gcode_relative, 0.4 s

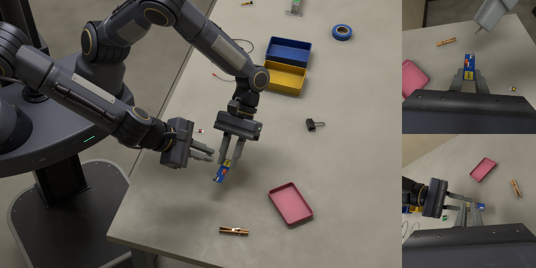R 501 253 147, 27 71 -65, 68 -62 -39, 9. L 495 315 67, 41 -59 -69, -87 -47 -11, 24. Camera 1252 -209 1275, -55 33 -77, 53 85 -2

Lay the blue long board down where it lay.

T1 G91 G1 X0.4 Y0.1 Z0.0 A0.0 B0.0 C0.0 S0.0
T2 G91 G1 X4.2 Y-15.4 Z-41.3 A-4.8 B3.7 C-0.8 S0.0
